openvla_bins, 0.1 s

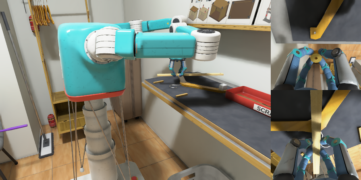R 213 -82 970, 5 94 34, -76 25 -60, 23, tips 0 -17 123, 19 0 122, 0 20 122, -17 0 122. L 256 -186 1150, 5 93 36, -37 36 -86, 19, tips 0 17 122, 17 0 123, 0 -16 123, -16 0 123. Base. Camera 366, -5 -93 -37

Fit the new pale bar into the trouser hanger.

135 128 127 127 98 116 16 128 128 128 128 128 128 128 128 128 128 128 128 128 128 128 128 128 128 9 128 128 128 128 128 128 128 128 128 128 128 128 128 128 128
